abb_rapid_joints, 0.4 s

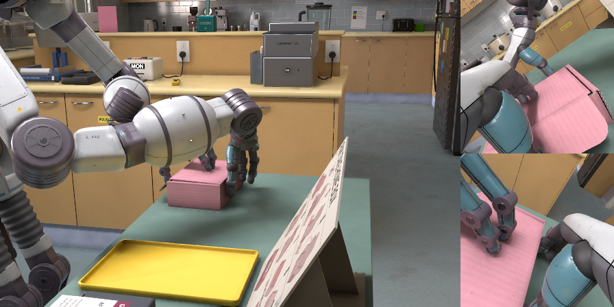R joints 49 21 -44 85 67 -73 -39, 656 24 821, -11 4 -99, 21 98 2, 98, tips 21 -2 153, 30 118 155, 6 117 154. L joints 37 44 -70 127 -17 -69 73, 514 45 845, 35 -6 -93, -92 16 -36, 107, tips 22 6 153, 30 -122 155, 6 -123 155. Torso joints 540. Base. Camera 820 -1329 1269, -13 96 -26, 99 13 -2
T_ROB_R: MoveAbsJ [49.3,20.9,-44.3,84.6,67.4,-72.5,-39.4], vmax, fine, tool0;
T_ROB_R: g_MoveTo 98.5;
T_ROB_R: Set_thumb [21.2,-1.5,153.4];
T_ROB_R: Set_index [30.1,117.8,155.0];
T_ROB_R: Set_middle [6.1,117.0,154.3];
T_ROB_L: MoveAbsJ [37.1,43.6,-69.6,127.4,-17.3,-69.2,73.0], vmax, fine, tool0;
T_ROB_L: g_MoveTo 107.4;
T_ROB_L: Set_thumb [21.9,5.7,152.7];
T_ROB_L: Set_index [29.6,-121.7,154.7];
T_ROB_L: Set_middle [5.7,-122.5,154.6];
Set_torso [540.4];
Set_base [0.0,0.0,0.0];

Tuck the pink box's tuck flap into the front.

T_ROB_R: MoveAbsJ [49.4,20.9,-44.3,84.5,67.4,-72.6,-39.4], vmax, fine, tool0;
T_ROB_R: g_MoveTo 98.3;
T_ROB_R: Set_thumb [21.3,-1.4,153.4];
T_ROB_R: Set_index [29.4,118.1,154.8];
T_ROB_R: Set_middle [6.1,117.2,154.3];
T_ROB_L: MoveAbsJ [33.3,43.7,-70.4,125.4,-29.4,-65.2,78.2], vmax, fine, tool0;
T_ROB_L: g_MoveTo 97.5;
T_ROB_L: Set_thumb [23.5,5.0,152.9];
T_ROB_L: Set_index [29.5,-121.6,154.7];
T_ROB_L: Set_middle [5.8,-121.5,154.7];
Set_base [-0.1,0.1,0.0];
